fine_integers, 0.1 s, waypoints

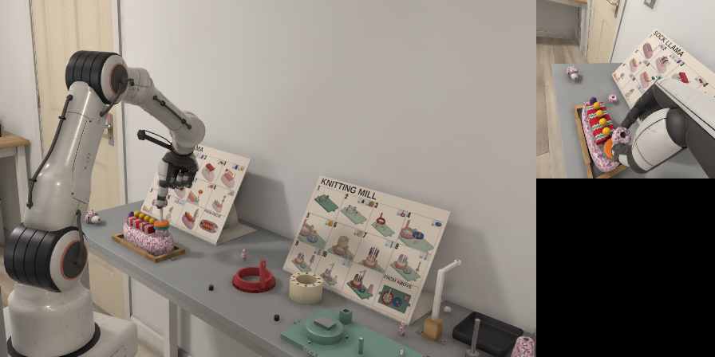R 695 167 998, -12 24 -96, 91 42 -1, 18, tips 21 39 176, 21 93 178, 10 64 89, -14 61 79, -31 60 72. Base. Camera -669 -732 1552, 89 36 -29, 39 -92 3
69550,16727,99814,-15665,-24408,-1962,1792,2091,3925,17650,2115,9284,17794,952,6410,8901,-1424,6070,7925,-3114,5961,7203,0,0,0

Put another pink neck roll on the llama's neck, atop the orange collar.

69515,16712,97527,-15668,-24406,-1974,214,2147,5091,17384,2252,8210,17528,946,6338,8922,-1478,6049,7945,-3056,5955,7208,0,0,0
